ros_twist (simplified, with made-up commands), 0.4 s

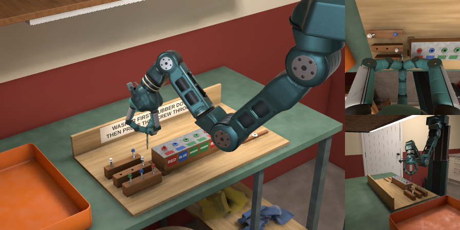R 554 -14 160, 1 0 -100, -84 -54 -1, 4, tips 0 -10 136, 9 5 137, -9 5 137. Base. Camera -156 1149 987, 41 -77 -49, -88 -47 -1

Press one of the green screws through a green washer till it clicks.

twist: {linear: {x: -0.097, y: -0.195, z: 0.007}, angular: {x: 0.00, y: 0.01, z: -0.37}}
gripper: {position: 0.000}
thumb: {thumb_x: 0.000, thumb_y: 0.003, thumb_z: -0.001}
index: {index_x: -0.005, index_y: -0.004, index_z: -0.005}
middle: {middle_x: 0.005, middle_y: -0.004, middle_z: -0.005}
cmd_vel: {linear: {x: 0.000, y: 0.000}, angular: {z: 0.000}}
